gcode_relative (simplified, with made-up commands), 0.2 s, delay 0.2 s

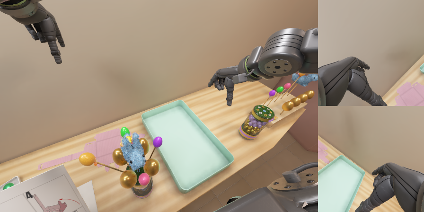R 390 -343 365, 0 0 -100, 100 0 0, 68, tips 13 -10 103, 14 89 104, 4 51 92, -11 52 95, -22 65 91. L 549 79 509, 0 0 -100, -100 0 0, 61, tips 13 11 103, 13 -88 104, 5 -37 63, -8 -34 56, -18 -33 50. Base. Head -21 46. Camera 128 -30 670, 65 -25 -72, -36 -93 0

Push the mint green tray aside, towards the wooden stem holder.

T1 G91 G1 X0.0 Y0.0 Z0.0 A0.0 B0.0 C0.0 S60.5
T1 M100 (middle) -0.4 0.3 -2.3
T1 M100 (little) 0.5 -1.3 -1.1
T2 G91 G1 X0.0 Y0.0 Z0.0 A0.0 B0.0 C0.0 S60.3
